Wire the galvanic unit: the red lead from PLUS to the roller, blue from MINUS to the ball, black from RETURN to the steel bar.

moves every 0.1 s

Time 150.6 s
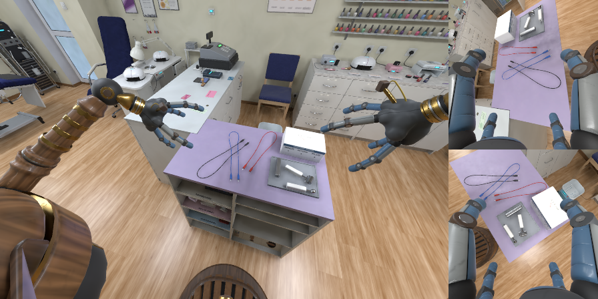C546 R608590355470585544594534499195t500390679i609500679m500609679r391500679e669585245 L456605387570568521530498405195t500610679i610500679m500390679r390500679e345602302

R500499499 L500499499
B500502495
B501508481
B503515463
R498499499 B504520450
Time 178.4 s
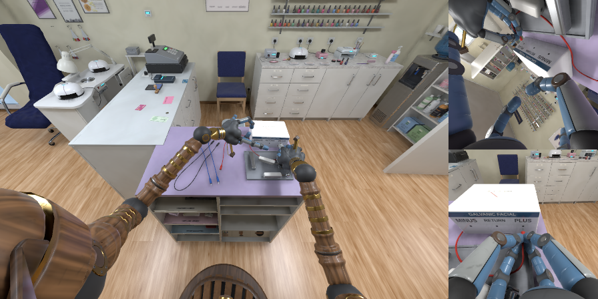C546 R583662410505543590569564466003t500490678i509500679m501513679r486499680e594671251 L535633417586526544477597488021t500520663i646500657m500480663r354500657e407654316

R501500501505499500500
R502500502505499500500
R500499501
R500499501501500500500
R500499501
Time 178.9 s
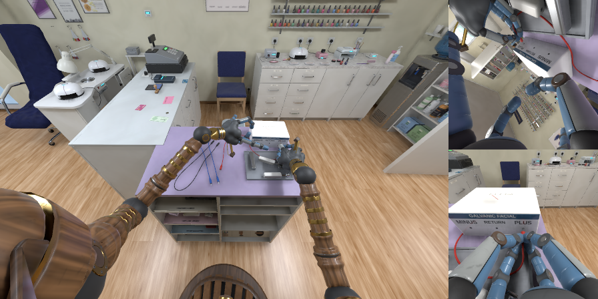C546 R584662412503538593570566471003t500490678i509500679m501513679r486499680e592672249 L535633417586526544477597488021t500520663i646500657m500480663r354500657e407654317

R500499502
R500499502
R500499502
R501499503t500506497i487500492m499488493r514501492
R501499503t500507496i485500491m499486492r516501491
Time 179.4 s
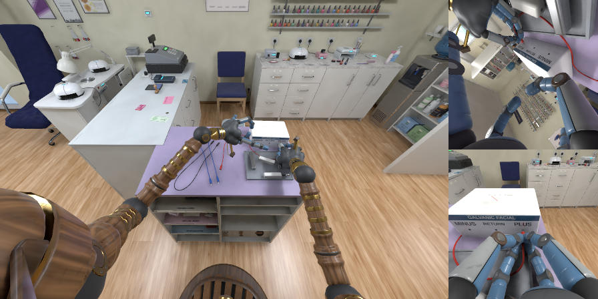C546 R584662413503538593569566471003t500490678i509500679m501513679r486499680e593672251 L535633417586526544477597488021t500520663i646500657m500480663r354500657e407654317

Rt500508495i484500490m499485491r517501490
hold
hold
R500499502
R500499504
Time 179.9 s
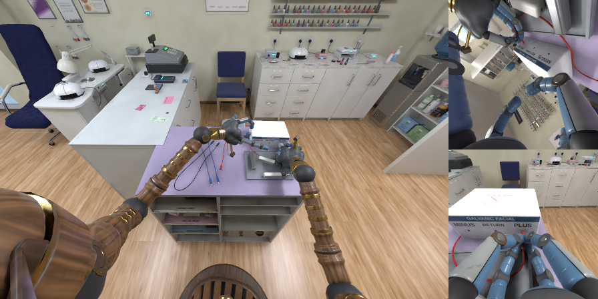C546 R584662414503538593570566471002t500491677i509500679m501513679r486499679e593671252 L535633418586526544477597488021t500520663i646500657m500480663r354500657e407654317

R500499505
R501500507
R501500508
R501500508
R501499507
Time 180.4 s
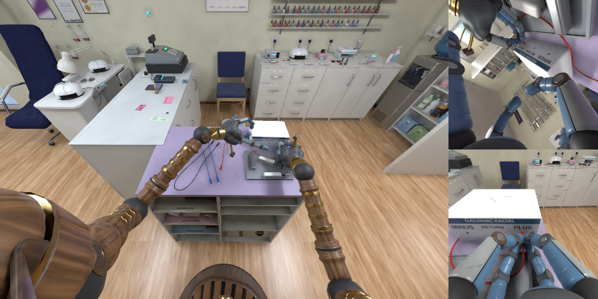C546 R584662417503538592569566471002t500491677i509501679m501513679r486499679e595670254 L535633418586526544477597488021t500520663i646500657m500480663r354500657e407654317

R500500507
R500500506e499499506
hold
R499500502
R499500500e492503500
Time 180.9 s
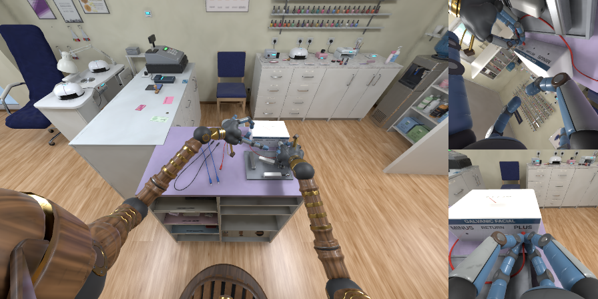C546 R584662417503538592570566470002t500491677i509501679m501513679r486499679e594671254 L535633418586526544477597488021t500520663i646500657m500480663r354500657e407654317

R499500498
R498499496
hold
R498499497
hold
hold
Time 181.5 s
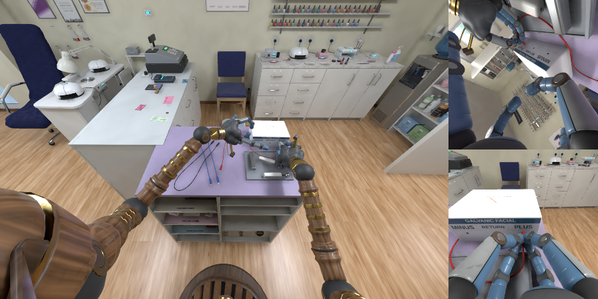C546 R584662416504537593570566471002t500491677i509500679m501513679r487498679e591672253 L535633417586526544477597488021t500520663i646500657m500480663r354500657e407654316

hold
R500499499
hold
R500499498
hold
R500499499
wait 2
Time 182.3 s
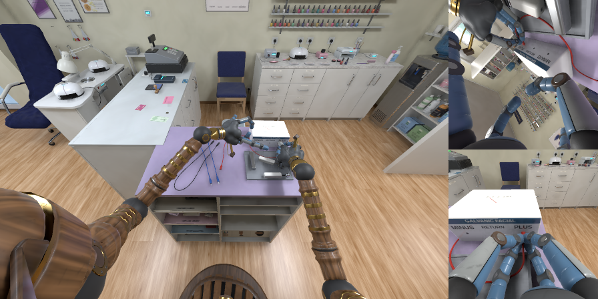C546 R584662416503537593569566471002t500491677i509500679m501513679r487498679e591672253 L535633417586526544477597488021t500520663i646500657m500480663r354500657e407654316

hold
hold
Rt500505497i487500492m499487492r514502492 L496500497
Rt500496500i499500496m499498496r503502496 L492501494500501501500
Rt500485501i513500499m499510499r491502499 L483502490500503505500
Rt500483502i518500501m499514501r487502500 L474503486499506509500
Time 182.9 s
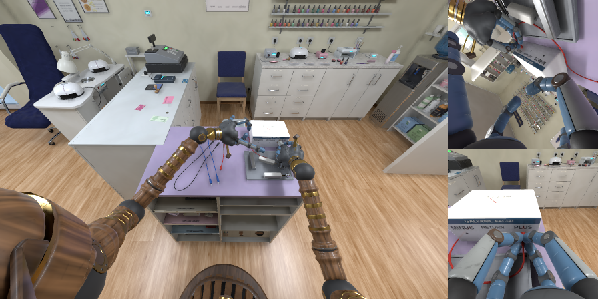C546 R584662416503537593569566471015t500482677i514500677m501517677r483499677e591672253 L529635414586530541472595489021t500520663i646500657m500480663r354500657e404654315

Rt500486502i518500502m498515502r486502501 L470503484498511516500
Rt500494501i510500501m499508501r492500501 L469503483497515522500e463456532
Ri503500500 L469504484497515525500e466447538
L471504483497515527500
L472503482496515528500
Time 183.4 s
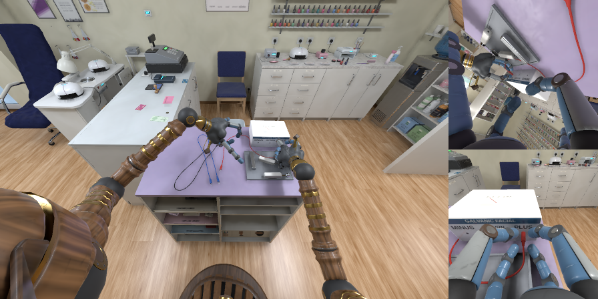C546 R584662416503538593570566471035t500473679i527500678m500527678r473500679e592672253 L512639404573566519433574497021t500520663i646500658m500480663r354500657e388634327

R500499498r501500500 L473503482497514528500
R500498496 L474505482497513528500
R499497494 L475506481497512528500
R499493492 L476507479498511529500
R500489489 L479510477498510530500
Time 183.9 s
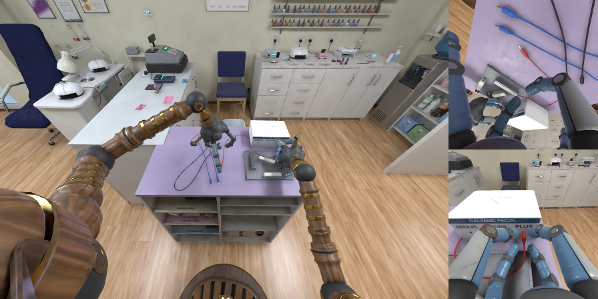C546 R584661414503537593570566471035t500473679i527500678m500527678r473500679e590672252 L498643395537593504408536511021t500520663i646500658m500480663r354500657e384607343

R501482483 L488516474498508529500
R501477479e497502493 L496523473498507526500
R501476478e498501494 L500530479499505517500
R500479480e498501496 L501532488499502508500
R499485486 L500524494499501504500
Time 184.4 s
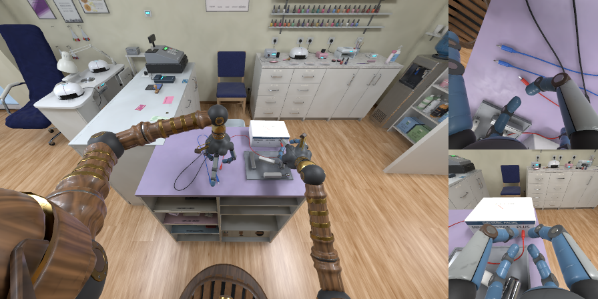C546 R584649403503537593569566471035t500473679i527500678m500527678r473500679e585674248 L493659383501600499402501521021t500520663i646500658m500480663r354500657e393598352

R499491492r499500500 L500513498
R500496496 L500505498
L500501498
hold
hold
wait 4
